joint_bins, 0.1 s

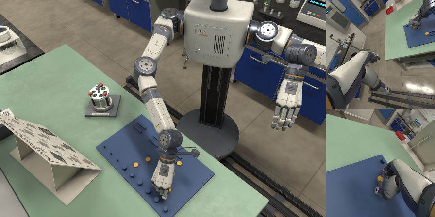R joints 83 2 -107 46 61 -45 59, 755 9 6, 6 1 -100, 99 8 6, 6, tips 18 31 106, 18 61 108, 7 43 68, -10 40 61, -21 40 55. L joints 61 78 -33 129 76 -90 45, 448 330 258, 0 0 -100, -100 0 0, 96, tips 15 12 123, 21 -105 124, 4 -107 125, -13 -106 122, -28 -105 102. Torso joints 633. Base. Camera 1176 218 1008, -61 -29 -74, -37 93 -6

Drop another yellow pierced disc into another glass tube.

128 128 128 128 128 128 128 9 128 128 128 128 128 128 128 128 127 128 129 128 128 129 128 128 128 128 128 128 128 128 255 128 128 128 128 128 128 128 128 128 128 128 128 128 128 128 128 128 128 128
